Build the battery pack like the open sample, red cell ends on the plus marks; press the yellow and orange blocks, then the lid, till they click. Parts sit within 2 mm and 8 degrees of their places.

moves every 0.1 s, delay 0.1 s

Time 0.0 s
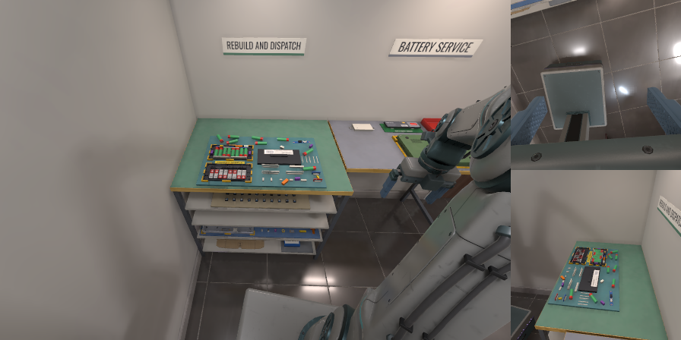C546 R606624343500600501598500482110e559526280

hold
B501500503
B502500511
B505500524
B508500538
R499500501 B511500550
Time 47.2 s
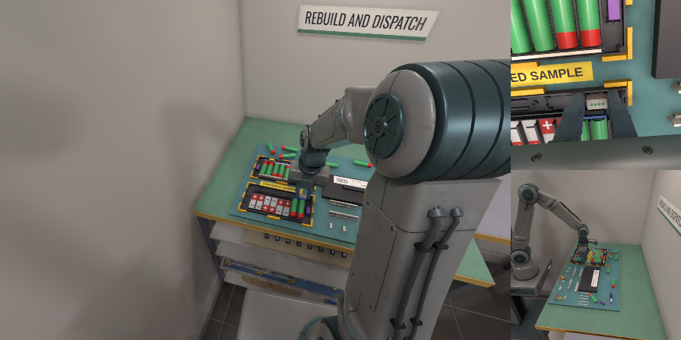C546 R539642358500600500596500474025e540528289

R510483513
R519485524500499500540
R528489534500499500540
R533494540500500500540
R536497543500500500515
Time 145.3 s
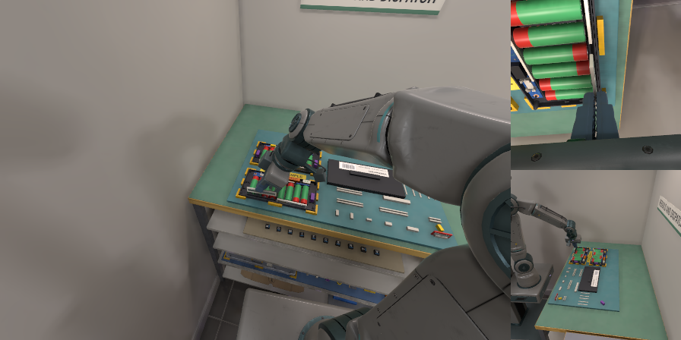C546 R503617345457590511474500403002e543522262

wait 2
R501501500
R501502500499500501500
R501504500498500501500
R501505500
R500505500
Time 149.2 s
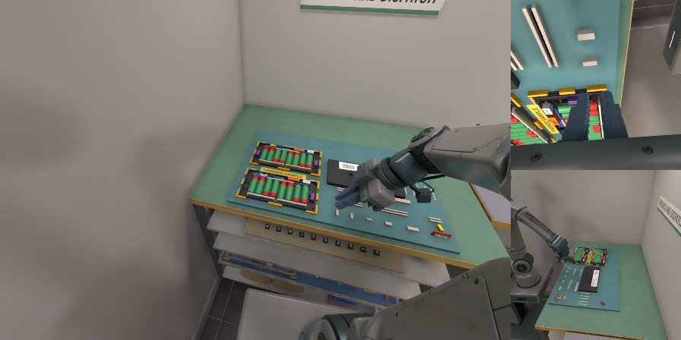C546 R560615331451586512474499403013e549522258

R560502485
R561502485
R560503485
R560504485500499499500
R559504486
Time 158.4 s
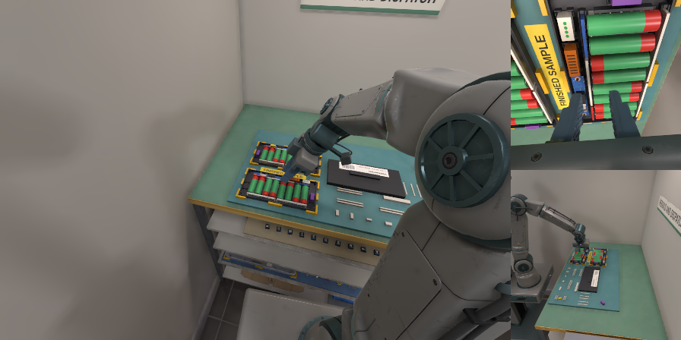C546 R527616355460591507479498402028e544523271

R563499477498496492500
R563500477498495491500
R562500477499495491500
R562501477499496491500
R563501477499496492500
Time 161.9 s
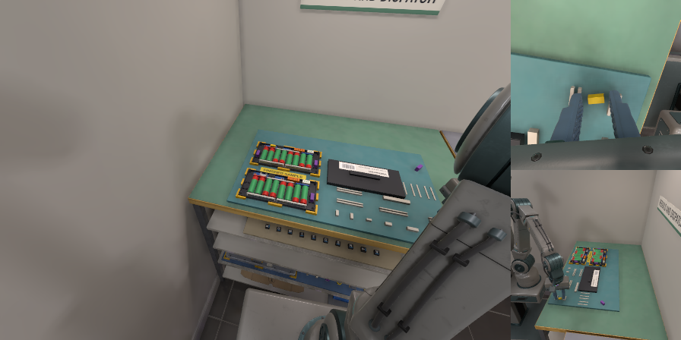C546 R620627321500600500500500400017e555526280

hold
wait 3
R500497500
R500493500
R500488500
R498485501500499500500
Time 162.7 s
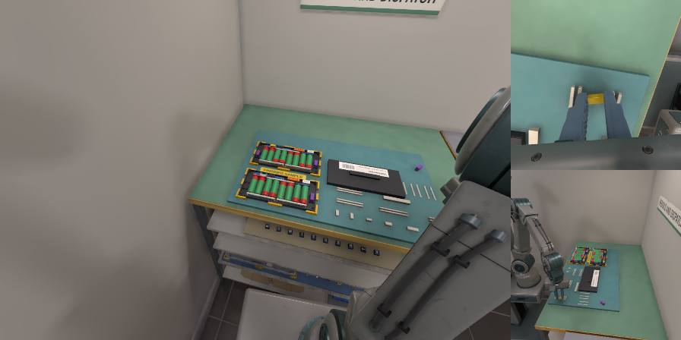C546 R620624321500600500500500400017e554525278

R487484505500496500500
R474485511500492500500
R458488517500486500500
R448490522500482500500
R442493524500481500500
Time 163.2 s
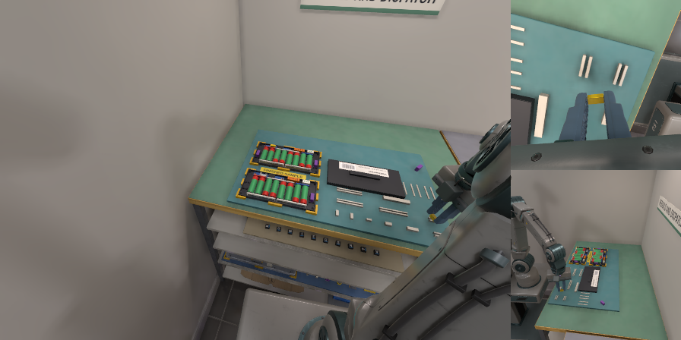C546 R605617327500600500517500402017e550523268

R441495524500481501500
R440497524500480501500
R440498525500480501500
R440499525500480500500
R440500525500480500500
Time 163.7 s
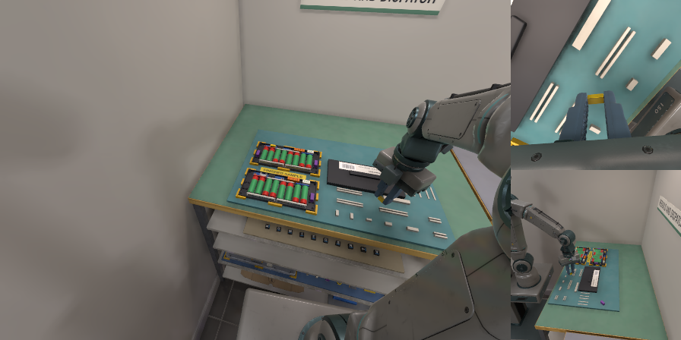C546 R578616338500600500547500411017e548523263

R440499524500480501500
R440500524500480501500
R441501525501480501500
R440502525501480500500
R440502525500480500500
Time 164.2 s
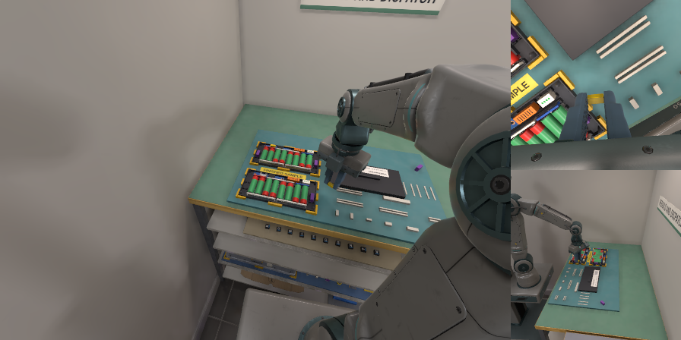C546 R547616350500600500574500433017e543523270

R440503525500480501500
R441504525500481501500
R443504524500481501500
R449505521500483500500
R458506517501486500500
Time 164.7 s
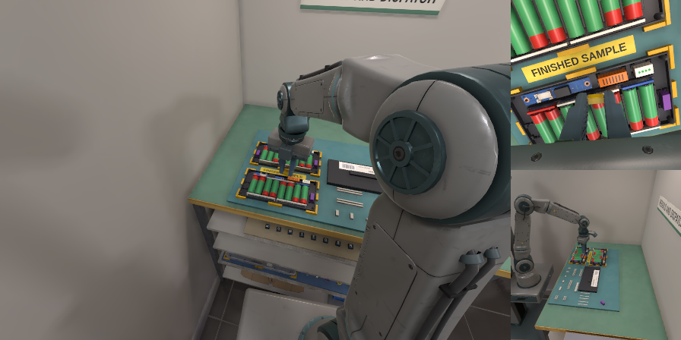C546 R515618364500600500593500464017e535527284

R471507511501490501500
R483506507501494501500
R493504503
hold
hold
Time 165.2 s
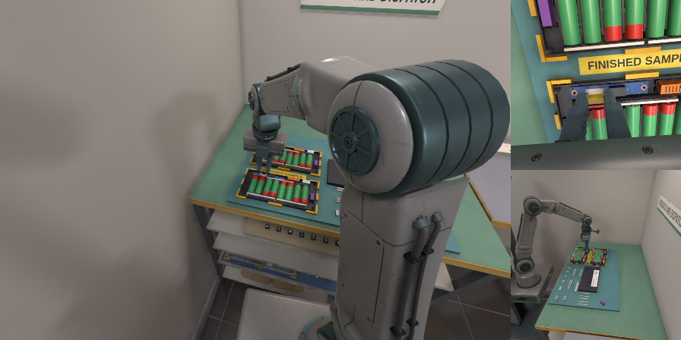C546 R507620367500600501597501474017e532528289

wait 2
R500500500499500500500
R500501500497500500500
R500503500496500501500
R500505499497500501500
R500504499
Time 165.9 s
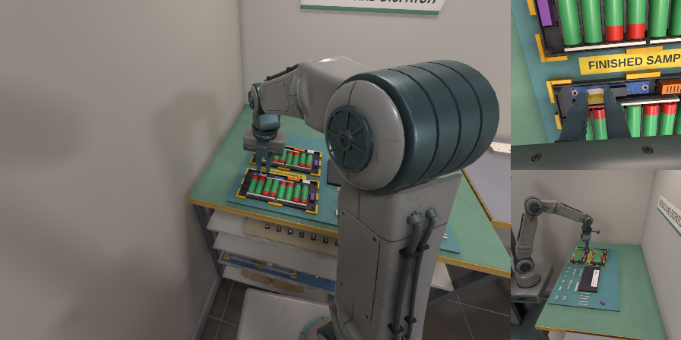C546 R507621367499600497597500474017e531529291

R500503500
R501503500
R501504500
R500504500
R500504500
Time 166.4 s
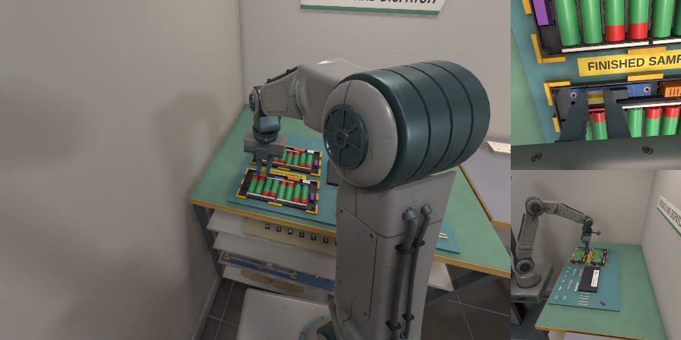C546 R507623367499600497597501474017e531529291

R500504500
R500503500
R500502500
hold
hold
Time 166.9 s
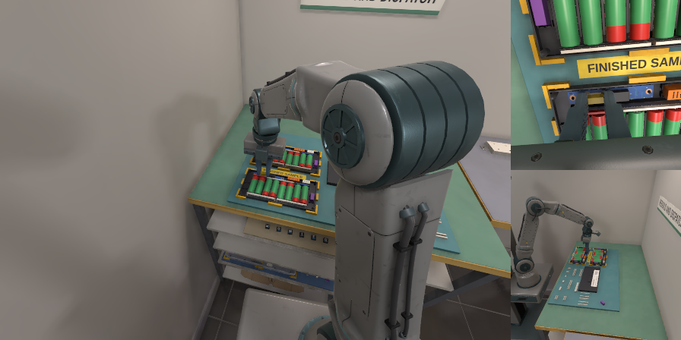C546 R507624367499600497597501474017e531530292

hold
R500500500499500500510
R500498500499500500508
R500493500
R503488500
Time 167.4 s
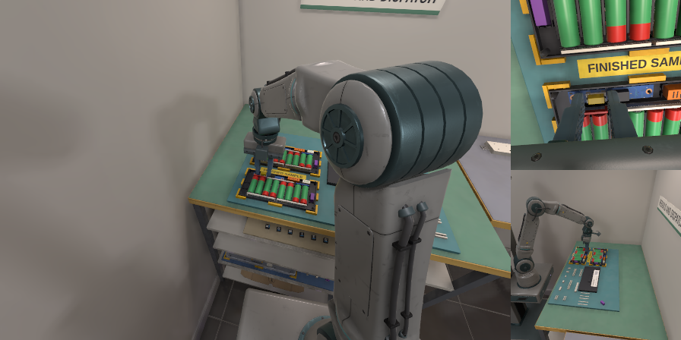C546 R507622367499600496597500474025e531530292

R516486501500497500500
R531487502501494500509
R549490503501491500500
R560493503500489500500
R567496504500487500500
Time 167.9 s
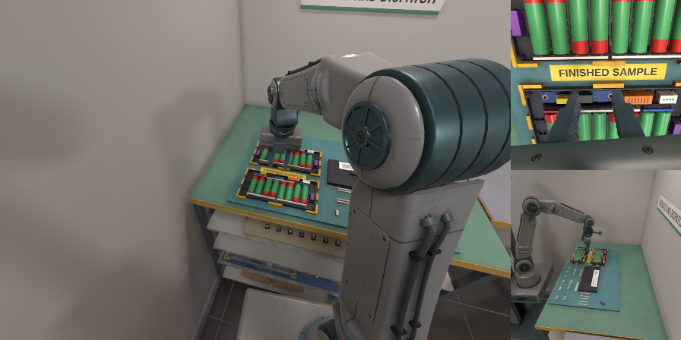C546 R524618368499600497599501485034e537528288

R568497504500487500500
R568498505501487499500e512501503
R567499505501487499500e511502506
R567500504501486500500
R568500504500487500500
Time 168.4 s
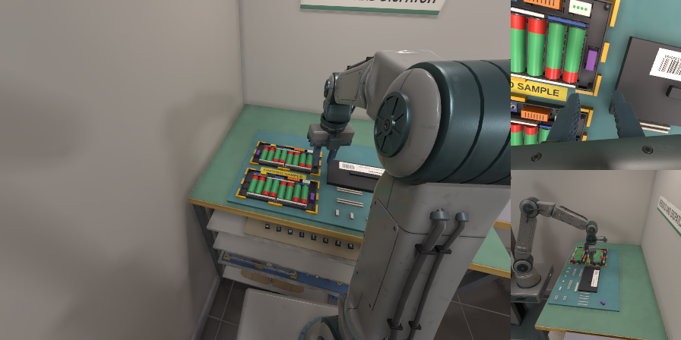C546 R558617370500600498600501508034e544528290

R568500505500487500500
R567501505501487499500
R568501504501487500500
R567501504501487500500
R567502504500486500500
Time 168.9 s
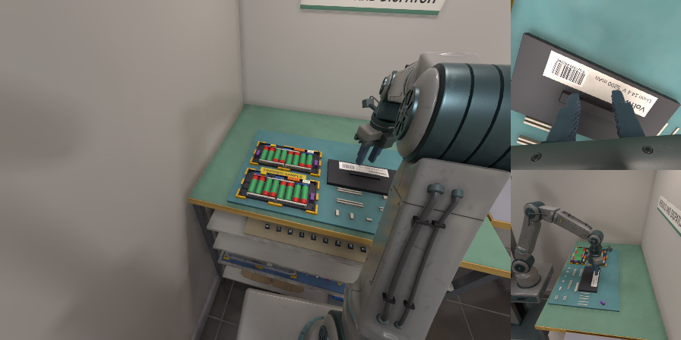C546 R593617373500600499595501530034e554532299

R567503505500486500500
R567504505501487500500
R566504504501488500500
R558505503501489499500
R548506503501490499500
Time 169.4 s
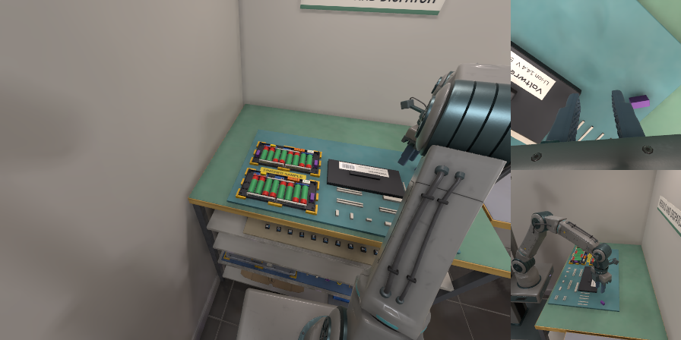C546 R625619375500600499586501551034e571542308

R532506503501493500500
R520505502500496500500
R508503501
hold
hold
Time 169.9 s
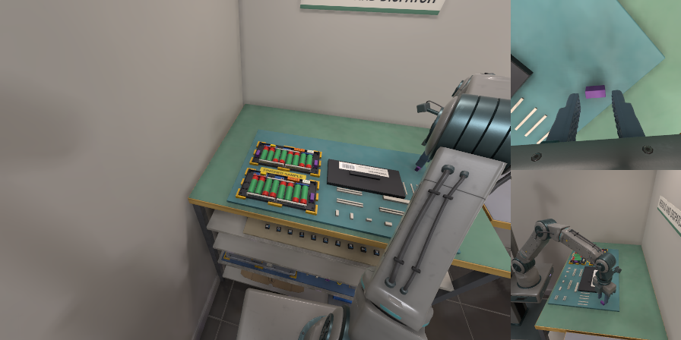C546 R635621375500600500582500557034e577546311

hold
hold
R500504500
R500509500
R500512500
R500510500
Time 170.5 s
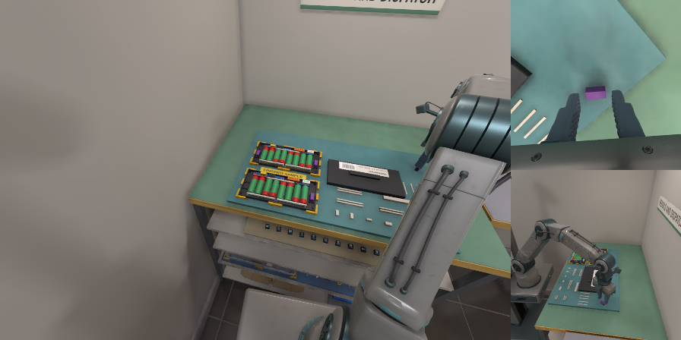C546 R635624376500600500582500557034e578547312

R500507500
R500504500
R500502500
hold
R500500500500500500483
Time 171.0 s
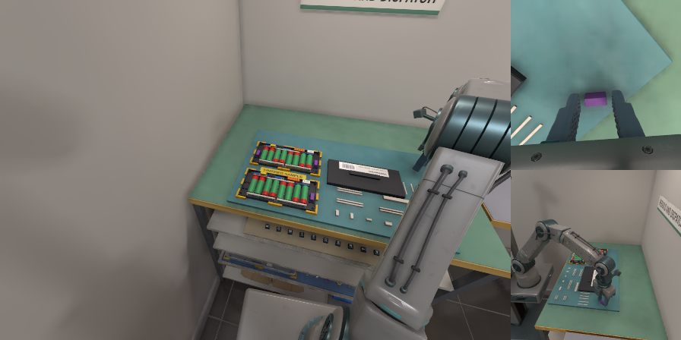C546 R635626376500600500582500557034e578547312

hold
hold
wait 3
R500497500
R500493500
R500488500
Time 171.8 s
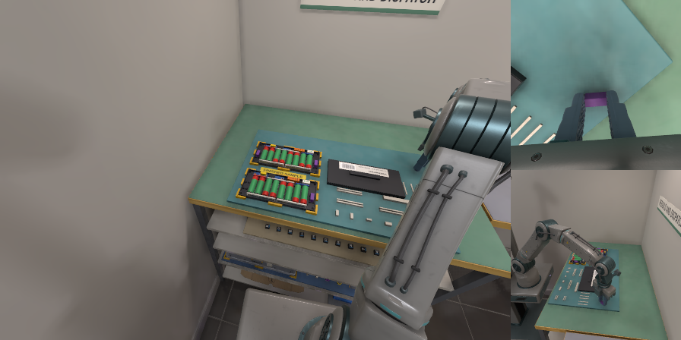C546 R635625376500600500582500557023e578547312

R498485499
R486484498500498500500
R470484496500496500500
R452487494500493500500
R440490492500491500500
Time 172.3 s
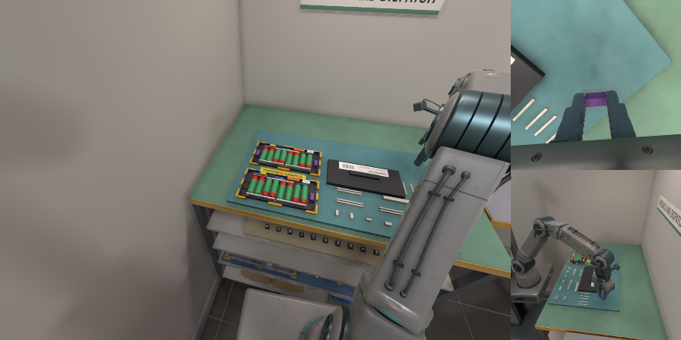C546 R627618374500600500580500559023e571540307

R434493491500490500500
R432495491500491501500
R433497491500491501500
R432497492500490501500
R432498492500490500500
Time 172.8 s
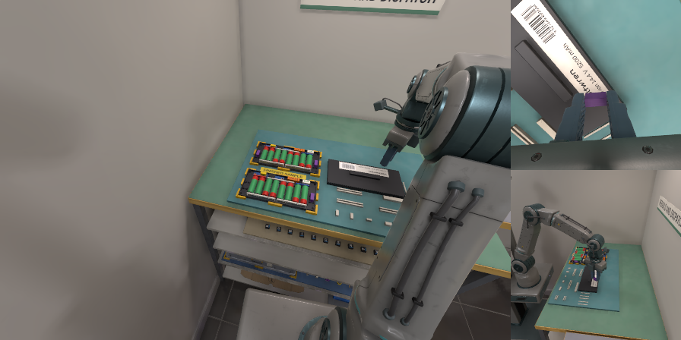C546 R594615370500600501570500572023e556530293

R432499491499490500500
R433499491499490501500
R433499491500490501500
R433500492500491501500
R432501492500491500500
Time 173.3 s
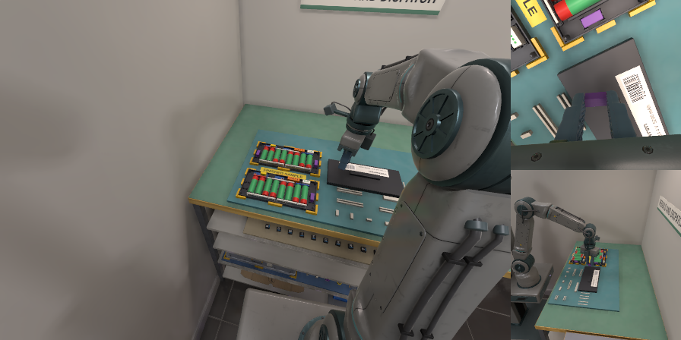C546 R560615365500600500556500583023e547526283

R432501492500490500500
R432501491500490500500
R433502491500490501500
R433503492500490501500
R433504492500491501500
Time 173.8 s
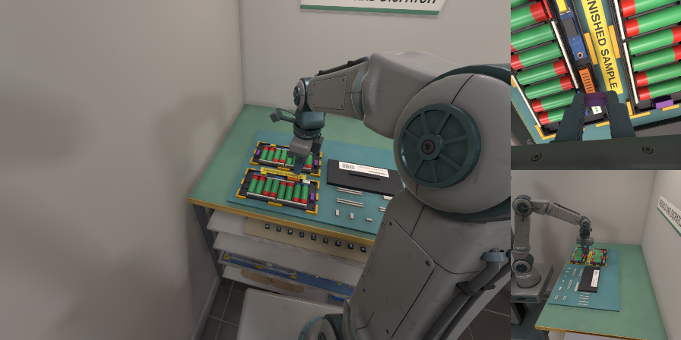C546 R526615361500600500541500591023e541525280

R435504492500491500500
R442505493500492500500
R452506494500493501500
R467506496500495501500
R481506497e491502505
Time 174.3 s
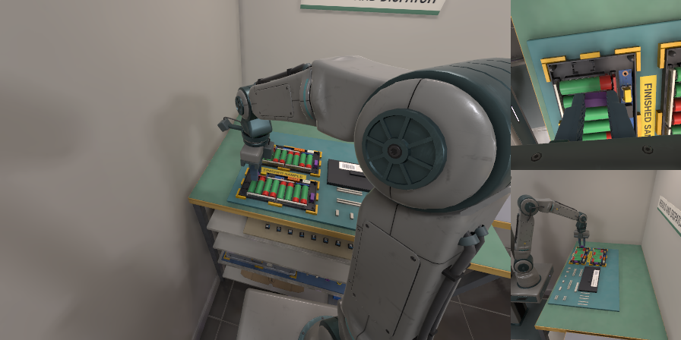C546 R496618357500600500527500596023e535527285

R492504499500499500500
hold
hold
hold
hold
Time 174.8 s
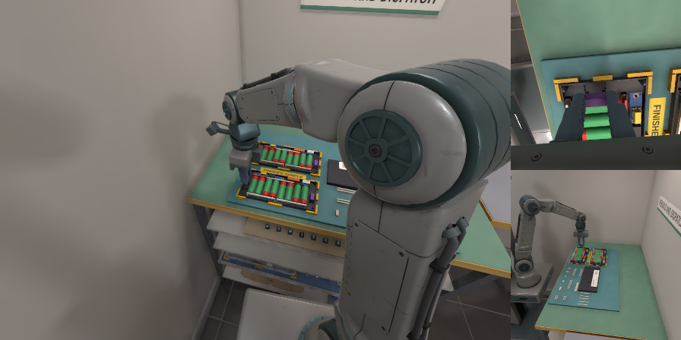C546 R493619357500600500526500597023e533527286

R500501500
R500503500499500499500
R499505500
R499506500
R500506500
R501506500
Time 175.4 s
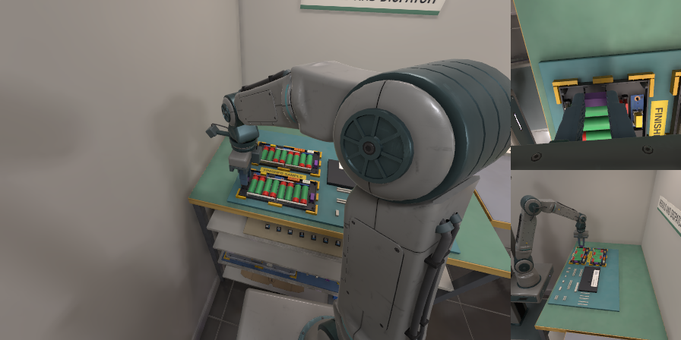C546 R493622357501600499526501597023e533528287

R501506500
R500506499
R500505500
R500505500
R500504500
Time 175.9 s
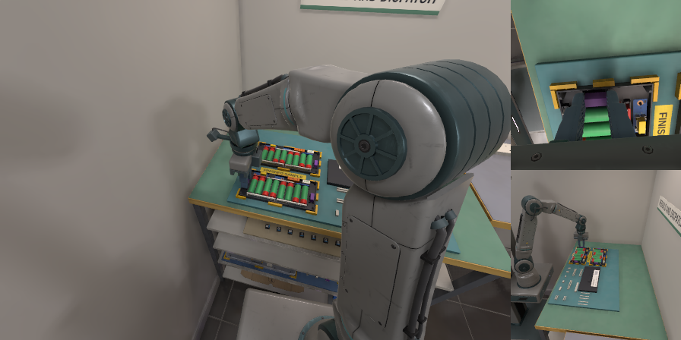C546 R493624357500600499526501597023e532528288

hold
hold
hold
R501499500500500500510
R501499500500500500504
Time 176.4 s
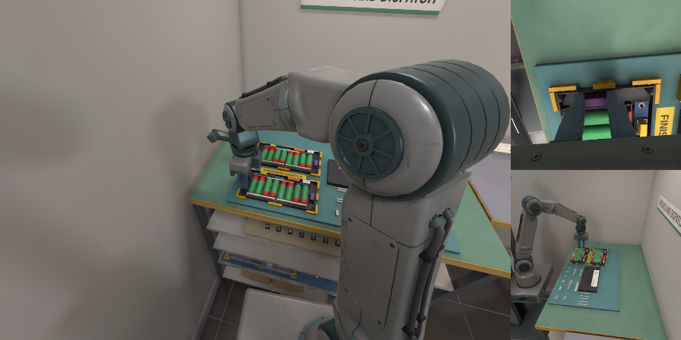C546 R493625357500600499526501597033e532528288

R500499500
R500494500
R501488501500500500473
R511487508
R521491516
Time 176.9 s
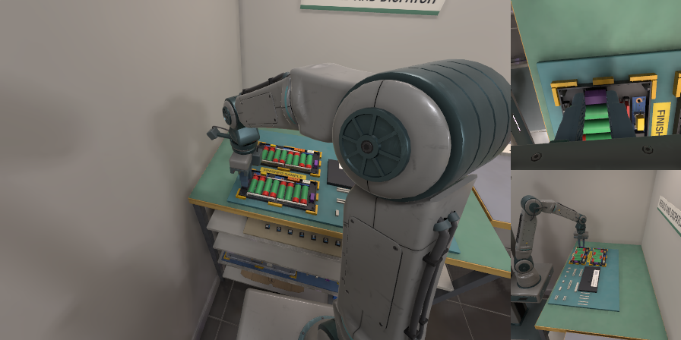C546 R495621358500600499526501597023e533528288

R529496521500500500500
R531500521
R526505518501500500500
R520508518
R512516518
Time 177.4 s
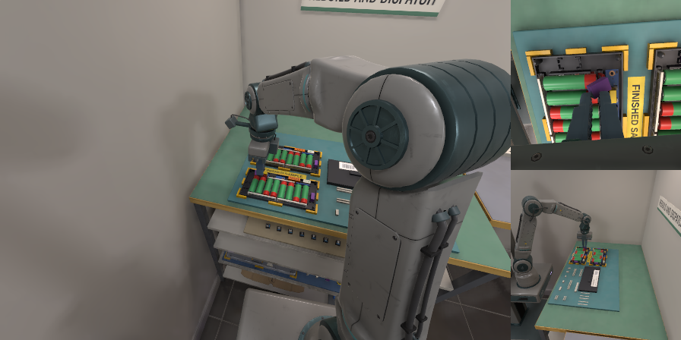C546 R506621366499600498525502597000e536529291

R503509503
R500502499
R499501500
hold
hold
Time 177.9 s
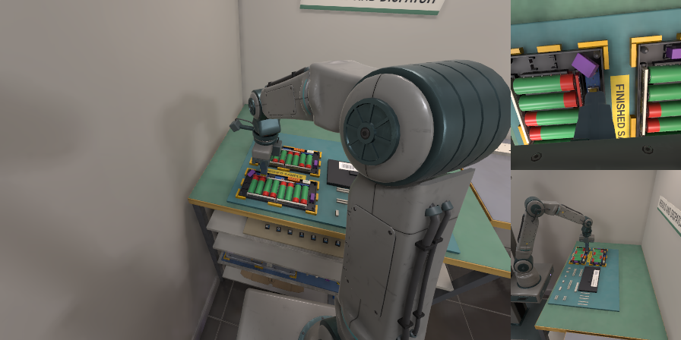C546 R507623367500600500526500597000e536529292

R500494500
R499489500500501500500
R496487500500507500500
R491491500500515500538
R486494500500523500500
